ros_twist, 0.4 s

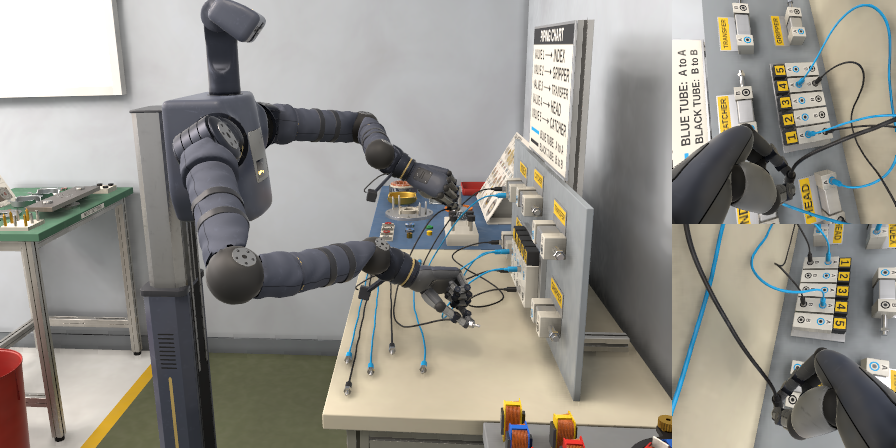R 573 -257 83, 63 -44 -64, 59 81 3, 0, tips 12 36 125, 16 57 126, 6 45 64, -11 43 57, -22 42 52. L 568 135 219, 60 49 -64, -65 76 -3, 0, tips 12 -37 124, 16 -58 126, 7 -45 63, -10 -43 57, -22 -42 51. Base. Camera 473 -1475 604, -12 96 -26, 99 11 -3

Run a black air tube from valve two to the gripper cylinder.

right_twist: {linear: {x: 0.074, y: -0.014, z: 0.012}, angular: {x: -0.02, y: 0.04, z: 0.57}}
right_gripper: {position: 0.000}
right_thumb: {thumb_x: 0.000, thumb_y: 0.005, thumb_z: -0.002}
right_index: {index_x: 0.000, index_y: -0.006, index_z: -0.002}
right_middle: {middle_x: 0.000, middle_y: 0.000, middle_z: 0.000}
right_ring: {ring_x: 0.000, ring_y: 0.000, ring_z: 0.000}
right_little: {little_x: -0.001, little_y: 0.000, little_z: -0.002}
left_twist: {linear: {x: 0.107, y: -0.190, z: -0.069}, angular: {x: 0.02, y: 0.03, z: -0.68}}
left_gripper: {position: 0.000}
left_thumb: {thumb_x: 0.002, thumb_y: -0.002, thumb_z: 0.000}
left_index: {index_x: 0.000, index_y: 0.000, index_z: 0.000}
left_middle: {middle_x: 0.000, middle_y: 0.000, middle_z: 0.000}
left_ring: {ring_x: 0.000, ring_y: 0.000, ring_z: 0.000}
left_little: {little_x: 0.000, little_y: 0.000, little_z: 0.000}
cmd_vel: {linear: {x: 0.000, y: 0.000}, angular: {z: 0.000}}
